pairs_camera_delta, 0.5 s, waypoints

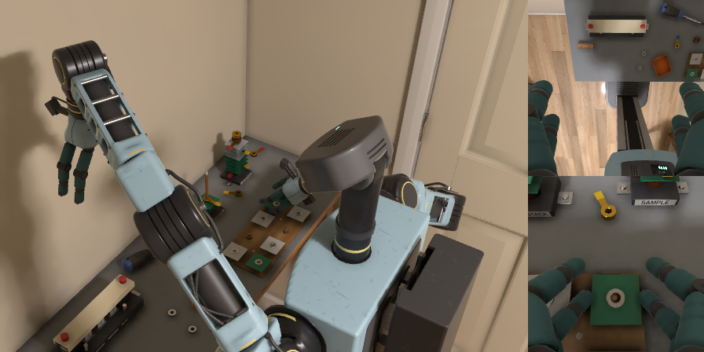R 28 62 1908, -63 29 72, 51 -54 67, 55, tips 19 -36 131, 19 35 131, -19 31 131, -19 -31 131. L -300 -7 1222, -3 77 64, 51 -54 67, 112, tips 19 66 131, 19 -66 131, -19 -66 131, -19 66 131. Base. Camera 1302, 3 -77 -64

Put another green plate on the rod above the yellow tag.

R: position x=-19 y=-38 z=-44 grip=-1 thumb thumb_x=+0 thumb_y=+1 thumb_z=+0 index index_x=+0 index_y=+1 index_z=+0 middle middle_x=+0 middle_y=-7 middle_z=-1 ring ring_x=+0 ring_y=+8 ring_z=-1 | L: position x=+0 y=+0 z=+0 | base forward=+0 left=+0 turn_left=+0.0
